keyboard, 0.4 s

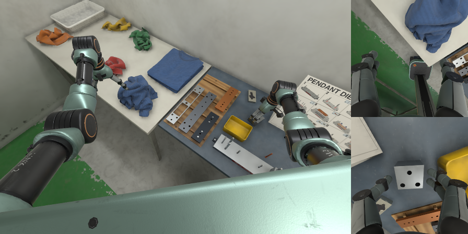R 468 757 440, -1 100 -1, -84 -1 -54, 74, tips 0 -46 145, 12 45 147, -12 45 147. L -319 589 497, 0 100 0, 99 0 14, 126, tips 0 75 145, 12 -74 147, -12 -74 147. Base. Camera 807, 0 87 50, 100 0 0

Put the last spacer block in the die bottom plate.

R> f11
